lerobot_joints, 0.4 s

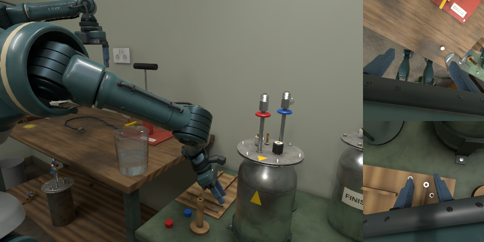R joints 49 51 -85 69 41 -71 -58, 452 -506 709, 3 -56 -83, -100 -7 1, 40. L joints 118 12 -97 72 -63 98 -120, 484 27 1175, 0 0 -100, 0 -100 0, 110. Torso joints 414. Base. Camera -317 -609 1231, 91 31 -29, 32 -95 0
{"right_j1.pos": 49.4, "right_j2.pos": 51.5, "right_j3.pos": -85.1, "right_j4.pos": 68.7, "right_j5.pos": 40.7, "right_j6.pos": -71.2, "right_j7.pos": -57.9, "right_grip.pos": 37, "left_j1.pos": 118.5, "left_j2.pos": 12.1, "left_j3.pos": -96.9, "left_j4.pos": 72.2, "left_j5.pos": -63.3, "left_j6.pos": 97.9, "left_j7.pos": -119.8, "left_grip.pos": 100, "t1.pos": 413.6, "forward.pos": 0.0, "left.pos": 0.0, "turn_left.pos": 0.0}

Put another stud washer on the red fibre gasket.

{"right_j1.pos": 48.6, "right_j2.pos": 50.2, "right_j3.pos": -85.2, "right_j4.pos": 66.7, "right_j5.pos": 40.3, "right_j6.pos": -70.2, "right_j7.pos": -57.9, "right_grip.pos": 20, "left_j1.pos": 118.5, "left_j2.pos": 12.1, "left_j3.pos": -96.9, "left_j4.pos": 72.2, "left_j5.pos": -63.3, "left_j6.pos": 97.9, "left_j7.pos": -119.8, "left_grip.pos": 100, "t1.pos": 413.6, "forward.pos": 0.0, "left.pos": 0.0, "turn_left.pos": 0.0}
